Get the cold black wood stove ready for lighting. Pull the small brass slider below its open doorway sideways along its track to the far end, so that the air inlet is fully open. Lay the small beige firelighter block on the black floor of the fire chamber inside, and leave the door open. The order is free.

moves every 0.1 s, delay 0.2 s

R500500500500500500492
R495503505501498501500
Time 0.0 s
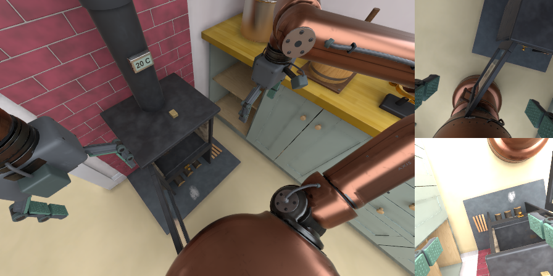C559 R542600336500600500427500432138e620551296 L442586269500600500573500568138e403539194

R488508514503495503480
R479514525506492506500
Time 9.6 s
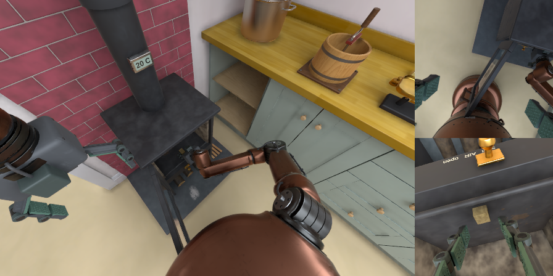C559 R464723356453573550428500431054e582670328 L442585269500600500573500568138e403539194

R529505445500500499503e521513479
R526520447500501500503e518519474
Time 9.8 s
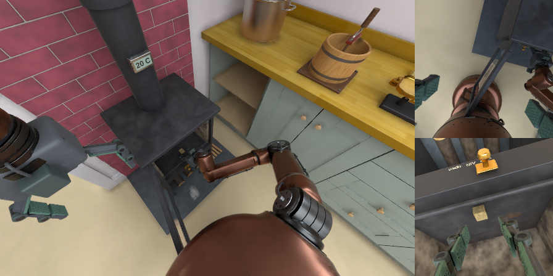C559 R468718348453573549428500431054e586669327 L442585269500600500573500568138e403539194

R519532457
R513537469
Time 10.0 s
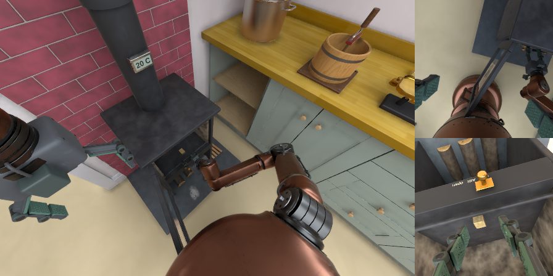C559 R472719341453573550428500431055e590670324 L442585269500600500573500568138e403539194

R507534482
R505528490
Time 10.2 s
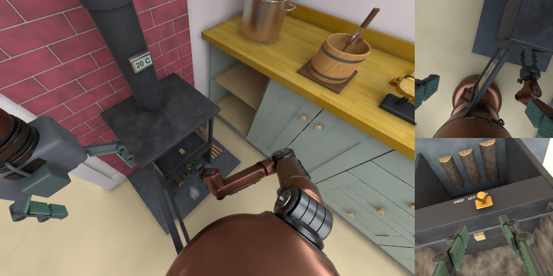C559 R477726331453573550427500432057e593675319 L442586269500600500573500568138e403539194

R502516495
hold
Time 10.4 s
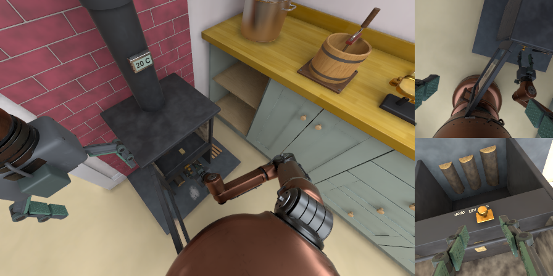C559 R478732328453573550427500432057e595678315 L442586269500600500573500568138e403539194

hold
hold
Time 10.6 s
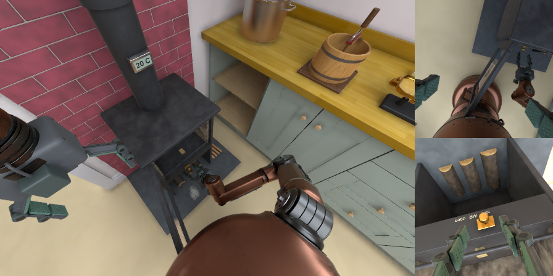C559 R478735327453573550427500432057e595679313 L442585269500600500573500568138e403539194

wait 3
R500499500
hold
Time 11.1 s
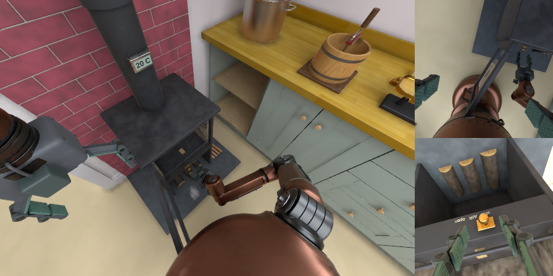C559 R478735327453573550427500432057e595679313 L442586269500600500573500568138e403539194

hold
R496505504500500500497
R491512509500500500495e491501504
R488517512
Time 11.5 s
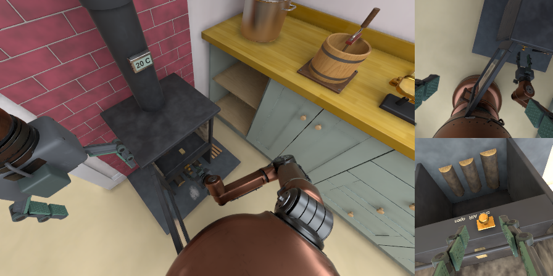C559 R478735327453573550427500432057e595679313 L442586269500600500573500568138e403539194

R488519513
R489517511
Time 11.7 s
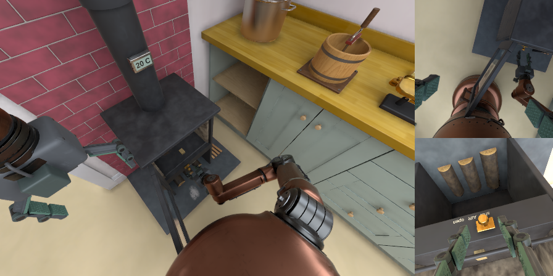C559 R476737329453573550427500432052e594680313 L442586269500600500573500568138e403539194

R491514511
R493510507
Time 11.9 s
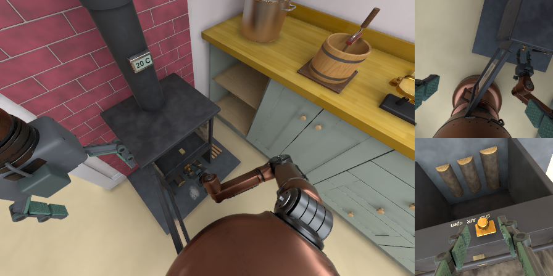C559 R474741331453573550427500432052e591680314 L442586269500600500573500568138e403539194

R496506505500500500460
R498503502500500500460
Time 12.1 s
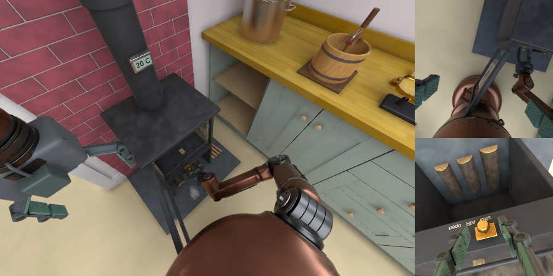C559 R473743333453573550427500432052e590681313 L442586269500600500573500568138e403539194

R500502501500500500460
R500501500500500500460
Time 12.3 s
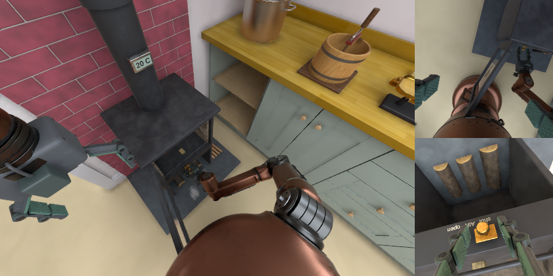C559 R472744334453573550427500432048e589682313 L442586269500600500573500568138e403539194

R500500500500500500464
hold
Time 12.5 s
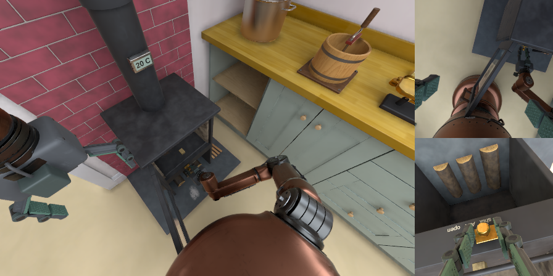C559 R472745334453573550427500432036e589682313 L442586269500600500573500568138e403539194

hold
hold
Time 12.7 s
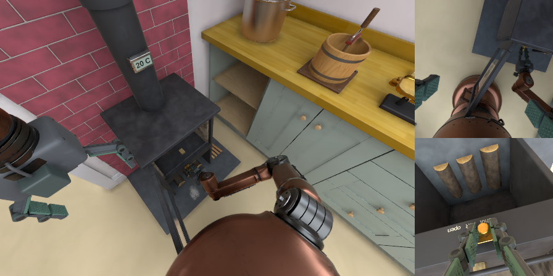C559 R472745334453573550427500432023e589682313 L442586269500600500573500568138e403539194

hold
R503499503
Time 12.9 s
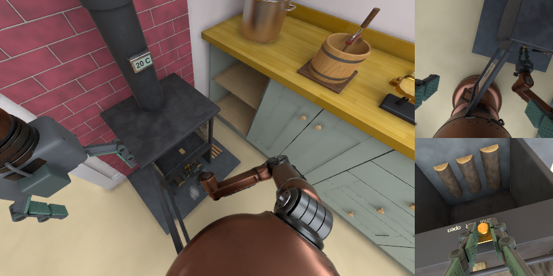C559 R472745334453573550427500432022e589682313 L442586269500600500573500568138e403539194

R508499507
R515499514e514488507
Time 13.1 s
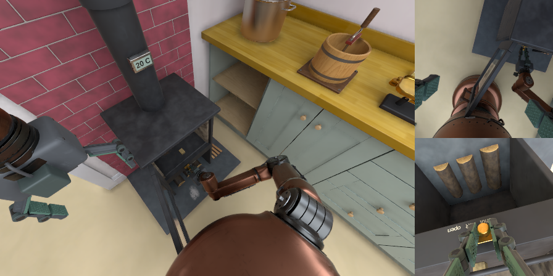C559 R472745334453573550427500432022e589682313 L442586269500600500573500568138e403539194

R520499518e518484509
R522499520
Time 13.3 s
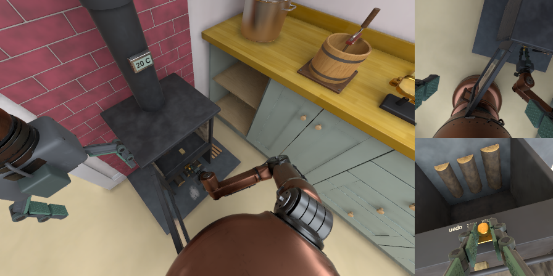C559 R473745335453573550427500432021e589681313 L442586269500600500573500568138e403539194

R521499520
R519499518
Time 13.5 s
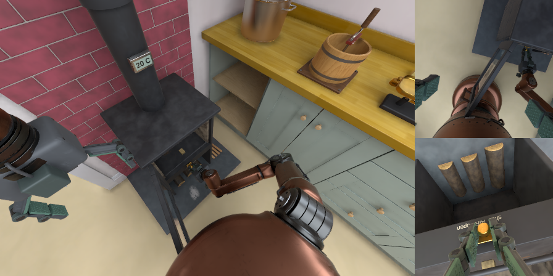C559 R477745338453573550427500432021e592679315 L442586269500600500573500568138e403539194

R516499515
R513499512
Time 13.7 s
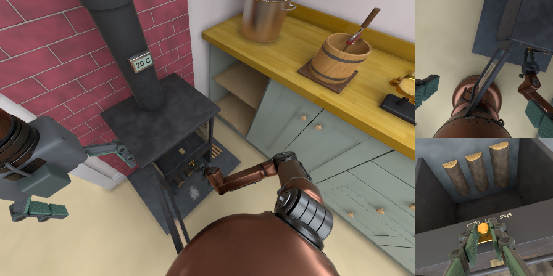C559 R480745342453573550427500432021e595676316 L442586269500600500573500568138e403539194

R510499509
hold
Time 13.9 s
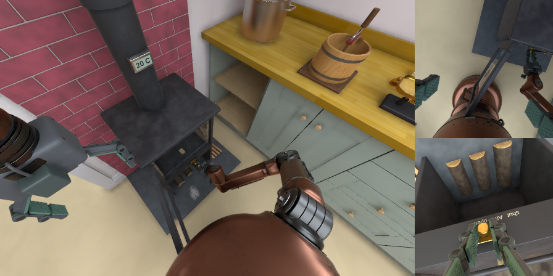C559 R482745344453573550427500432021e598674316 L442586269500600500573500568138e403539194

hold
hold
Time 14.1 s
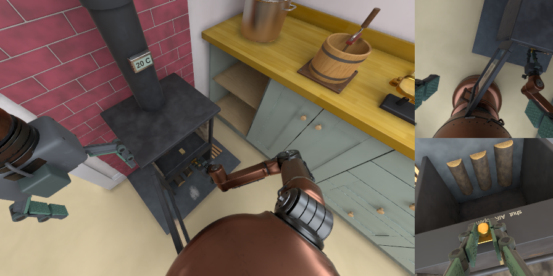C559 R483745344453573549427499432021e599673317 L442586269500600500573500568138e403539194

R503499503501500499534
R502499501
R501499501
R501498499 L500500499
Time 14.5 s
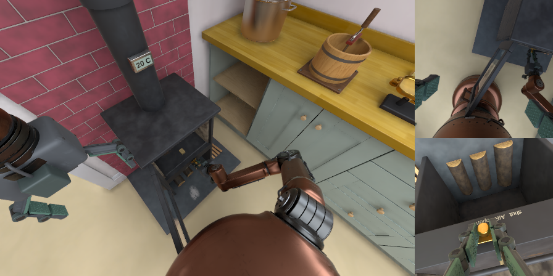C559 R483745345453573549427499431021e599673317 L442586269500600500573500568138e403539194

R505492495
R510485490501500500538e509492502
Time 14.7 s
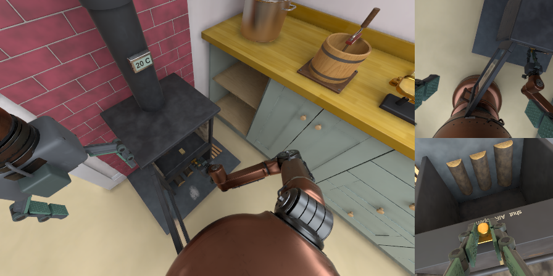C559 R483745344453573549427499431021e599674317 L442586269500600500573500568138e403539194

R516475484
R518471482500500500539
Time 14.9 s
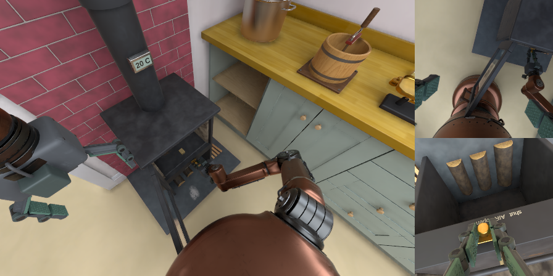C559 R483745344453573549427499431023e599673316 L442586269500600500573500568138e403539193

R519467481 L500500500
R519464480500500499528
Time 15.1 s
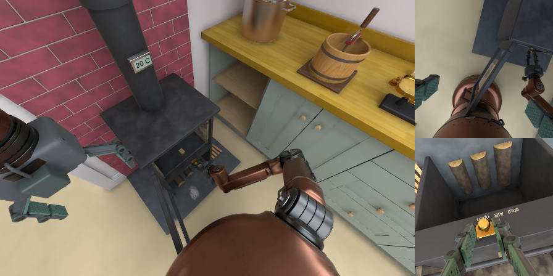C559 R485741342453573550427500431032e602671317 L442586269500600500573500568138e403539194

R517468482e514485502
R513473486500501500513e511487502
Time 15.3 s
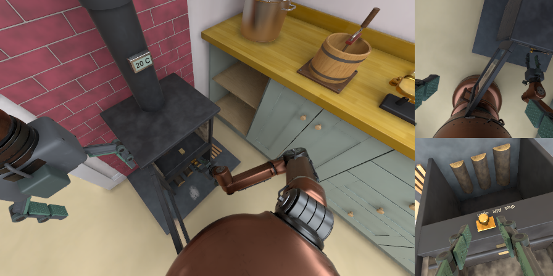C559 R489734338453573550427500431053e606668317 L442586269500600500573500568138e403540194

R509480490
R507485492
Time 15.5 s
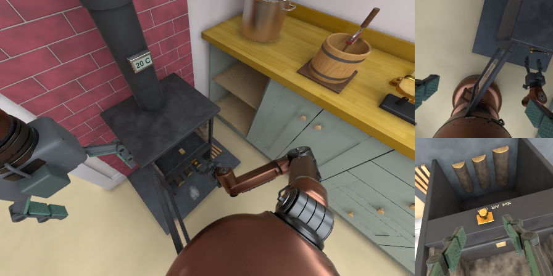C559 R492728334453573549427500431071e609665317 L442586269500600500573500568138e403540194

R504491496
R502496498
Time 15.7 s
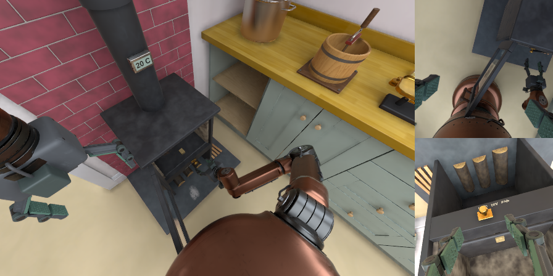C559 R494724332453573550427500432075e610664318 L442586269500600500573500568138e403540194

hold
hold
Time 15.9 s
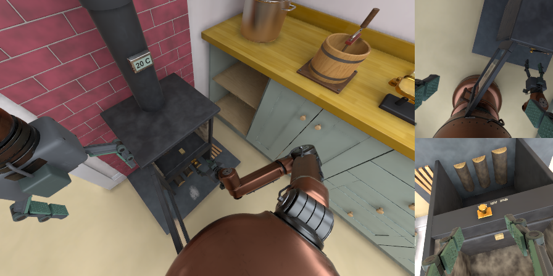C559 R495722331453573550427500432075e611663318 L442586269500600500573500568138e403540194

hold
hold
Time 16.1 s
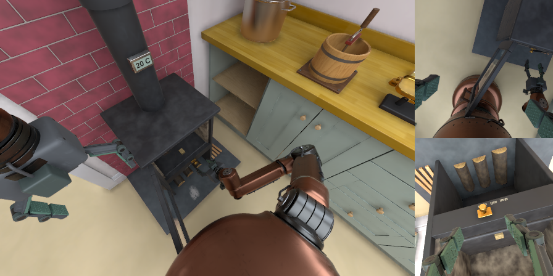C559 R495722331453573550427500432075e611663318 L442586269500600500573500568138e403540194

hold
hold
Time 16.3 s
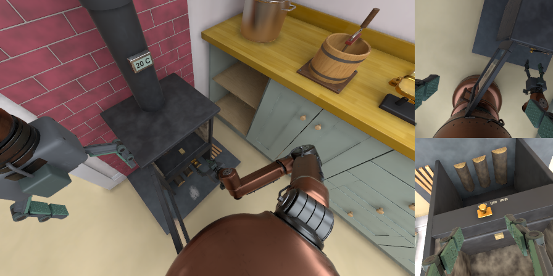C559 R495722331453573550427500432075e611663318 L442586269500600500573500568138e403540194

hold
hold
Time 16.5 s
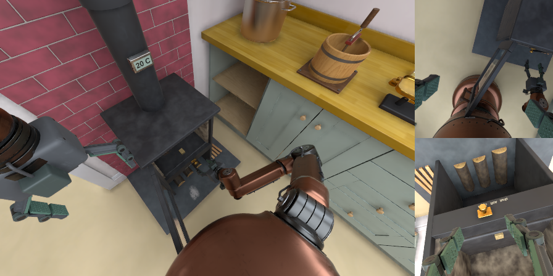C559 R495722331453573550427500432075e611663318 L442586269500600500573500568138e403540194

hold
hold
